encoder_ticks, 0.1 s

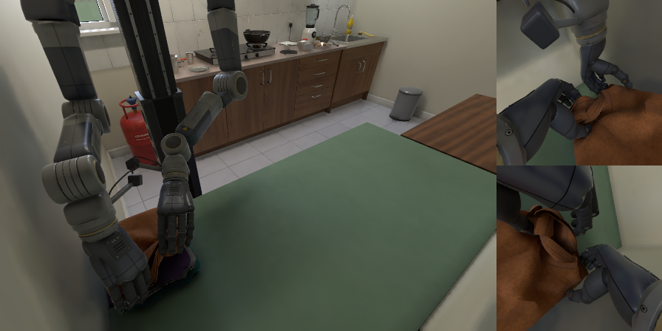R joints 19 19 -14 72 5 -68 -43, 505 -284 888, -15 -39 -91, 82 47 -34, 63, tips 15 9 124, 21 90 125, 4 85 125, -13 85 122, -28 88 109. L joints -27 20 -38 55 -65 -33 104, 483 -179 906, 41 -34 -85, -85 20 -49, 54, tips 15 -9 124, 21 -78 126, 4 -78 125, -12 -79 122, -28 -81 109. Torso joints 769. Base. Camera 838 -180 1354, -67 42 -61, 54 84 -2
2265,2261,1883,2865,2102,1274,1564,63,15,9,124,21,90,125,4,85,125,-13,85,122,-28,88,109,1735,2274,1614,2670,1309,1677,3226,54,15,-9,124,21,-78,126,4,-78,125,-12,-79,122,-28,-81,109,769,0,0,2048

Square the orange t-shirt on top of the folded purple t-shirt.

2268,2253,1886,2866,2106,1294,1564,70,15,8,124,22,98,125,4,86,125,-13,87,122,-27,87,110,1737,2277,1611,2662,1275,1680,3262,59,15,-7,124,21,-82,126,4,-82,125,-12,-83,122,-28,-84,109,769,0,0,2048
